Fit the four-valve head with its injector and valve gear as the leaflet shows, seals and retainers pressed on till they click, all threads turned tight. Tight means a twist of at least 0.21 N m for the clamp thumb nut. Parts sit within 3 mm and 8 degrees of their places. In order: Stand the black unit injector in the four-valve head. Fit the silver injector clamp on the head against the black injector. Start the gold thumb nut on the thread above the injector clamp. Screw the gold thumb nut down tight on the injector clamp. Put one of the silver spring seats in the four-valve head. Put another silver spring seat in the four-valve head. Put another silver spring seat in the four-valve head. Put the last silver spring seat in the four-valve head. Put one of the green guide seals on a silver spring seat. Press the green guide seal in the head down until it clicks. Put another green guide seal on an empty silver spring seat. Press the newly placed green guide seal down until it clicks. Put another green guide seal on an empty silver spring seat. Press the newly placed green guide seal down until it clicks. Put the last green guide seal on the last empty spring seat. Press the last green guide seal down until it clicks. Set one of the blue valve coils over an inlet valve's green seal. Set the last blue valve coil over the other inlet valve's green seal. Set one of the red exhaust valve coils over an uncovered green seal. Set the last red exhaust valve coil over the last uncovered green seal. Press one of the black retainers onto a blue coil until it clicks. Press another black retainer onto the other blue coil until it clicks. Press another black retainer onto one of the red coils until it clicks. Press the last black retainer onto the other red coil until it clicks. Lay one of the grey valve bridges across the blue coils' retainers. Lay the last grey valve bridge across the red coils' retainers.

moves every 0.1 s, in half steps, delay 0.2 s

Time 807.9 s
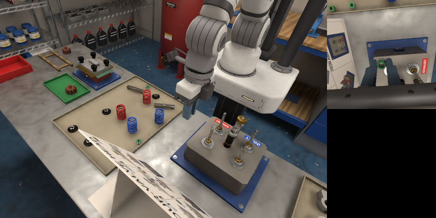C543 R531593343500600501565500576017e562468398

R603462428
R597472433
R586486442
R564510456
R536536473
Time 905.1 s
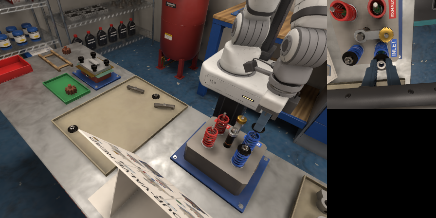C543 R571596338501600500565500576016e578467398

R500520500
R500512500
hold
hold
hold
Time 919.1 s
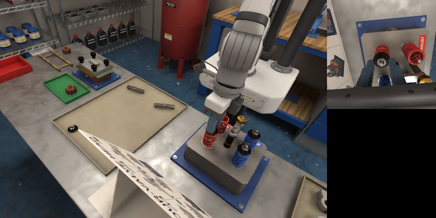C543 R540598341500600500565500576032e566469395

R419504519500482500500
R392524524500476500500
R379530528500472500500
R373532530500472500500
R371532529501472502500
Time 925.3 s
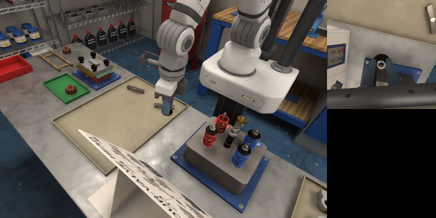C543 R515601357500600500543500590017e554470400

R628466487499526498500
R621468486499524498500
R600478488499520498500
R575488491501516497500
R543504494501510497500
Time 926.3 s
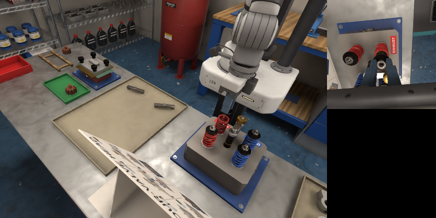C543 R552595354501600500565500576017e574464409

R499502498
R499504498
R499512498
R500518500
R501520502
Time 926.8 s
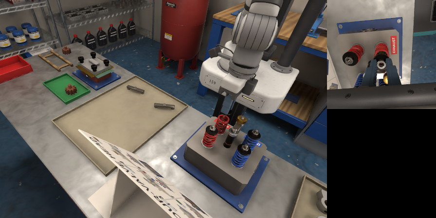C543 R552596354501600500565500576017e573464407

R501518502
R500510500
R500504500
hold
hold
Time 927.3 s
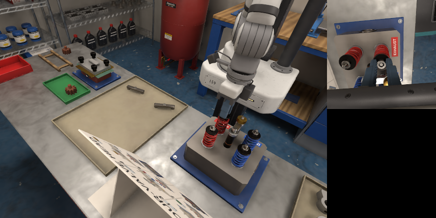C543 R552600354501600500565500576017e572465404

R500506500
R500514500
R500522500
R500524500
R500522500
R502528499
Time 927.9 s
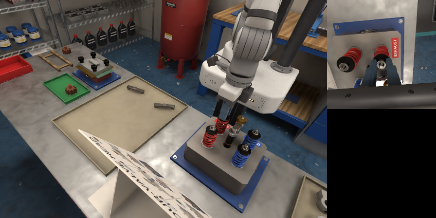C543 R552602354501600500565500576017e571466401

R502530499
hold
hold
R502522499
R502512499
R500504500
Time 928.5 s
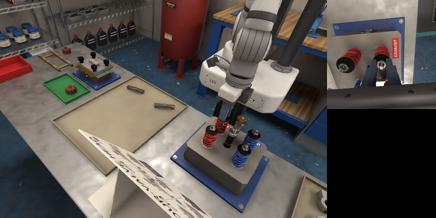C543 R552602354500600500565500576017e571466401

R500496500
hold
hold
hold
R500500500500500500512
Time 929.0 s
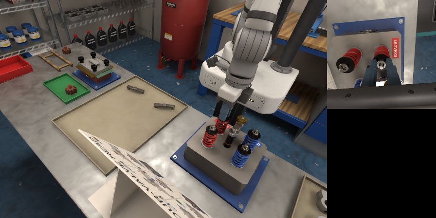C543 R552602354501600500565500576017e571466401

hold
hold
hold
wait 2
R500490500
R501478502
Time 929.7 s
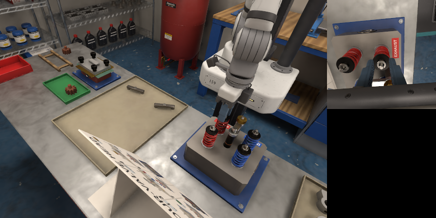C543 R552602354501600500565500576029e571466401

R498462505
R491458510500498500500
R476478524500490500500
R460506542500482500500
R444530560500476500500
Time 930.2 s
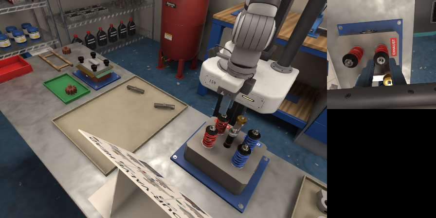C543 R549595358501600500561500579029e573464409

R431542572500472500500
R425550582501470502500
R423552583501470502500
R423552583501470502500
R423552583501468502500
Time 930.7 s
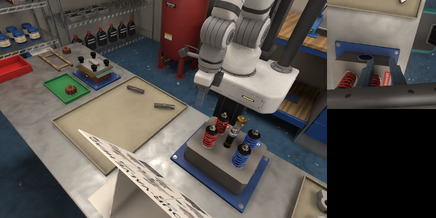C543 R532606375501600499541500591029e562466408

R423552583501468502500
R426548579501470502500
R436542568501476502500
R450534555501480502500
R466524537501486502500
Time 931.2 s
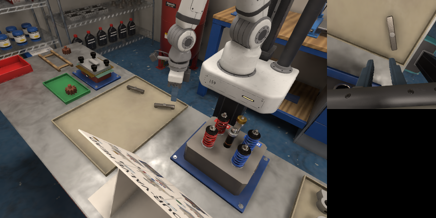C543 R513618395501600499516501599029e541472410

R479514522503492501500
R490506511503496501500
hold
hold
hold
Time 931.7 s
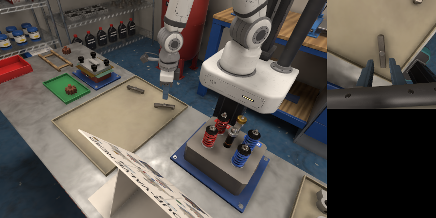C543 R508622401500600500509500600029e535475412

R500508500
R500520500
R501538502
R499550503
R499552503
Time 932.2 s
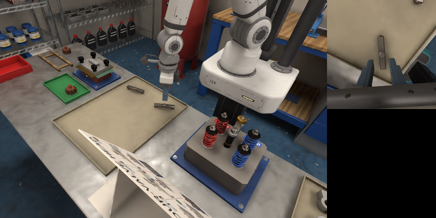C543 R508626401500600500509500600029e531478410

R500546500
R502536499
R502524499
R501512502
hold
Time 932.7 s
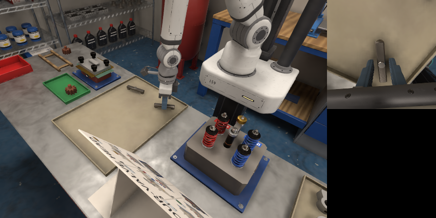C543 R508637401500600500509500600029e521486406

hold
hold
R500500500498500501471
hold
hold
hold
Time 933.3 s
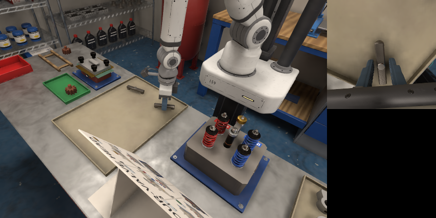C543 R508637401500600500509500600025e520487406

hold
hold
R500496500
R500488500
R502474499
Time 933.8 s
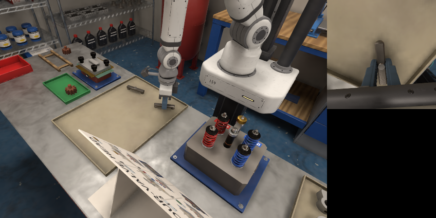C543 R508637401500600500509500600015e520487406

R503450497
R508428488500498500500
R525414467502488499500
R545410445502478499500
R559410430500472500500
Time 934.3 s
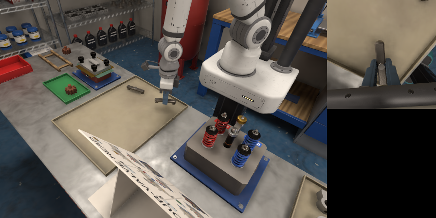C543 R509625399500600499507501600015e535476409

R562412424499470498500
R563416421499468498500
R566418418499468498500
R569424414499468498500
R571432409499468498500
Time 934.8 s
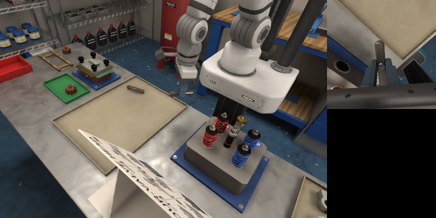C543 R525602381500600500481500598015e564464413

R575448403499464498500
R580462399499460498500
R583480397499458498500
R585492396499458498500
R582502395497460499500
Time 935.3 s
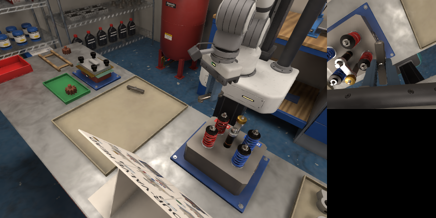C543 R545588357500600501450499587015e574463413

R579506401497462499500
R562518424499470498500
R543528448499480498500
R522532471499490498500
R508528488499496498500
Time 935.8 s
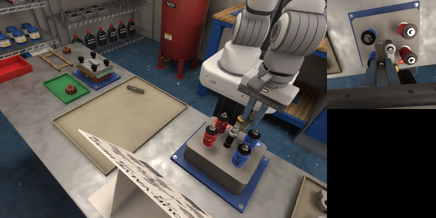C543 R564590334500600501426499567015e576467398

R501516497
hold
hold
R500502500498500501500
R500504500
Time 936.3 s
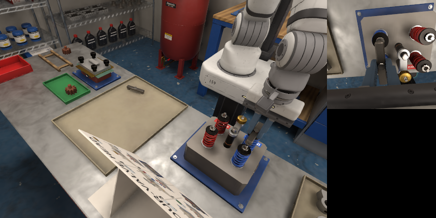C543 R565594331501600500424500565015e576468394

R500510500
R500514500
R500516500
R500514500
R500508500
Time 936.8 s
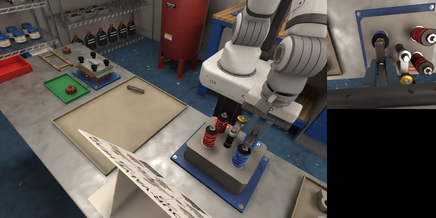C543 R565597331500600499424500565015e576469392

hold
hold
R500502500498500501512
hold
hold
hold
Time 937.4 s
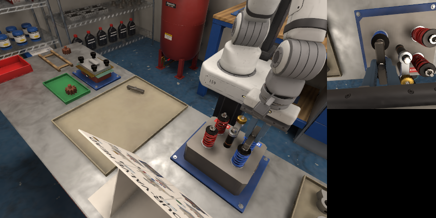C543 R565598331500600499424501565015e576469391

hold
hold
R500488500
R499476503500500500503
R493464510500502500500
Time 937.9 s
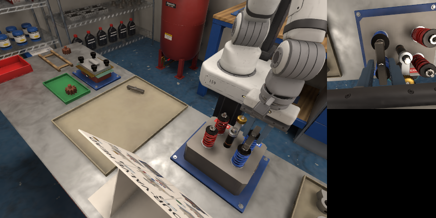C543 R565598331500600499424501565027e576469392

R482462519500506500500
R462476539502514499500
R444496560502524499500
R428512578500530500500
R418520587501534502500
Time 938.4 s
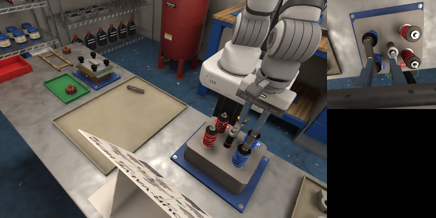C543 R558592339500600499431501572030e575466401

R416524592501534502500
R415524590501534502500
R415524590502534499500
R414524593502534499500
R414524593501534502500
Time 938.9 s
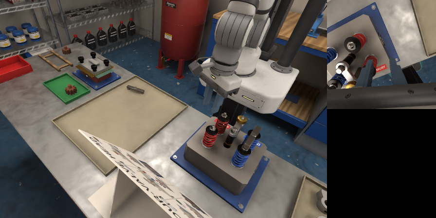C543 R536597362500600499456501590030e567465409

R414524593501534502500
R414524593503534501500
R414524591503534501500
R414524591503534501500
R414524593501534502500
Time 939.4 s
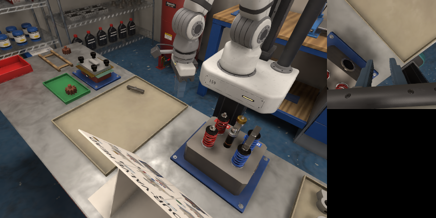C543 R514604386501600499486501599030e555466413

R414524593501534502500
R414524593503534501500
R414524591503536501500
R414526591501534502500
R417526589500534500500
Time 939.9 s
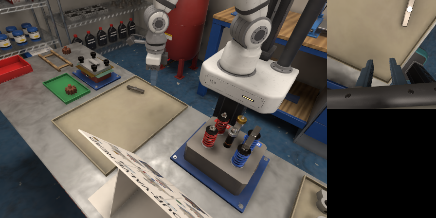C543 R492610410501600499518501598030e538472421

R425528582502532499500
R443536558503522501500
R465544535501512502500
R483540516
R492528506501502502500
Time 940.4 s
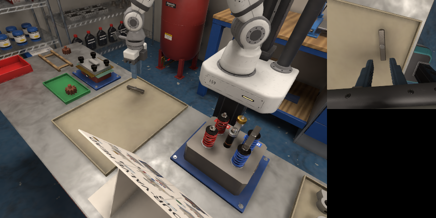C543 R475619427501600499540500592030e523481429

R498514501
hold
hold
hold
R500508500
R500518500
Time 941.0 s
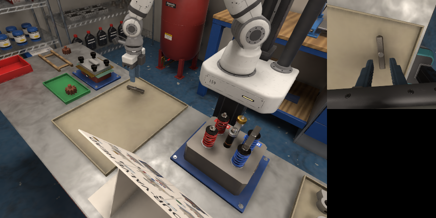C543 R474622428500600499541500591030e520483429

R499536498
R499548498500498500500
R501552497
R500544500
R500532500
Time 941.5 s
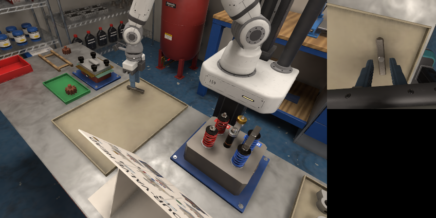C543 R474632428500600500540500592030e513489429

R500522500
R500512500
hold
hold
hold
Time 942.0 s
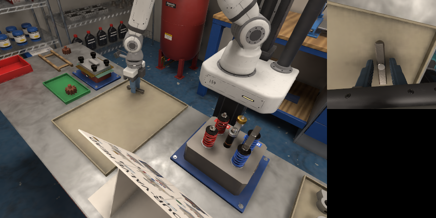C543 R474637428500600500540500592030e509493429

R500498500500500500470
hold
hold
hold
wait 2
R500494500
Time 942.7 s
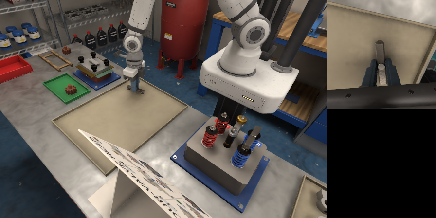C543 R474637428500600500540500592015e509493429

R500484500
R504466498
R506444495
R519434478500492500500
R541438453500478500500
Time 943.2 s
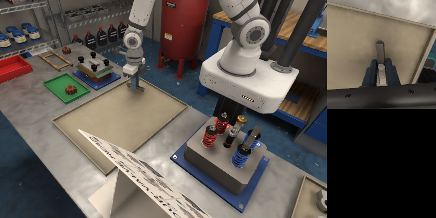C543 R475630427500600500540500592015e514488429

R560448429500468500500
R574456415501462497500
R580460410499458498500
R582460409499458498500
R584460408500458500500
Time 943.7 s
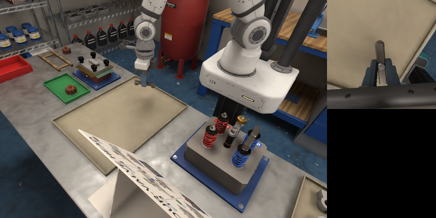C543 R490617409500600500512500599015e532476419

R583462406499458498500
R583462406499458498500
R581460407499458498500
R583460406497458499500
R583462406497458499500
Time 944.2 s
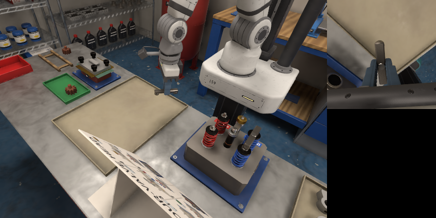C543 R512607385500600501474499597015e552468411

R583462406499458498500
R583460406499458498500
R581460407499458498500
R576462411499460498500
R568470422499464498500
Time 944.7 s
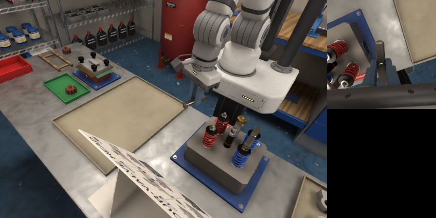C543 R534597361500600501440499580015e567465408

R553482437499472498500
R534496459499482498500
R517510479
R505512491498498501500
hold
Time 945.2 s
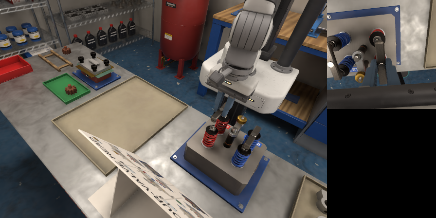C543 R546593348501600501424500565015e571465404

R500502500
hold
hold
R500500500
R500504500
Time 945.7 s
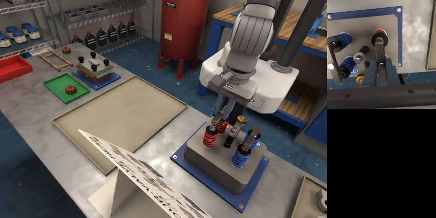C543 R546595348500600500424500565015e571466403

R500508500
R500512500
R500516500
R500516500
hold
hold
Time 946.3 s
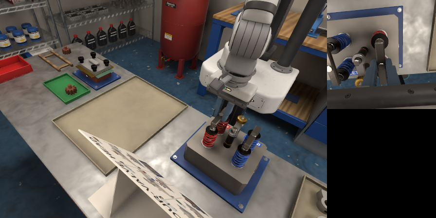C543 R546598347500600500424500565015e569467400

R500502500500500500512
hold
hold
hold
hold
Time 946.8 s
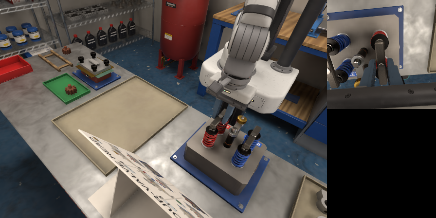C543 R546599347500600500424500565027e569467400

hold
R500490500
R501476502
R503456501
R504438500500500500533
R514416496
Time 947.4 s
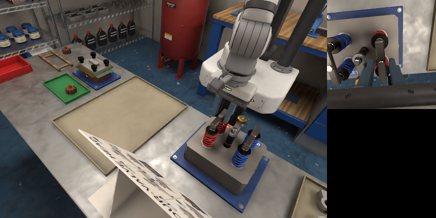C543 R546594348500600500424500565027e571465404

R526402495
R541398493
R551404491
R547418492
R539436494
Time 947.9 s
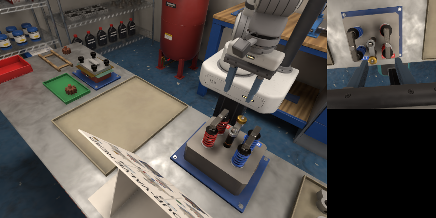C543 R554569346500600500424500565059e579462421

R524456496
R515474495
R508488499
hold
hold
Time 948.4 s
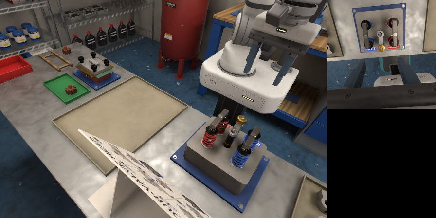C543 R561559345500600500424500565060e582461427

hold
hold
hold
hold
hold
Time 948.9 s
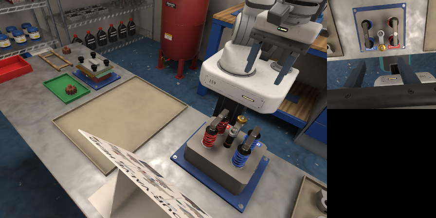C543 R561559345500600500424500565060e582461427

hold
hold
hold
hold
hold
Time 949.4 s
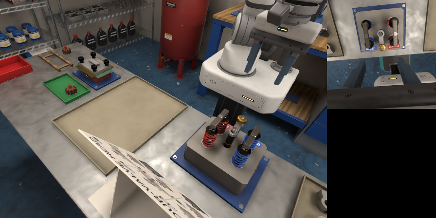C543 R561559345500600500424500565060e582461427

done
